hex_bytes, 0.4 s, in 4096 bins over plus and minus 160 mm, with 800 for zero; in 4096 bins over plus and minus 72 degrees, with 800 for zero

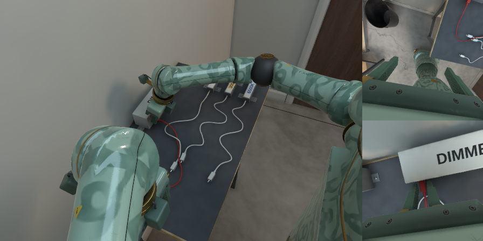R -134 699 603, -29 95 13, 44 1 90, 21. L -87 450 149, 0 100 1, 43 0 90, 110. Base. Camera 743, -5 77 64, 100 7 0

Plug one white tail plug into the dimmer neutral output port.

7CE7D87098127FF7CACF9800800800800800800000800800800
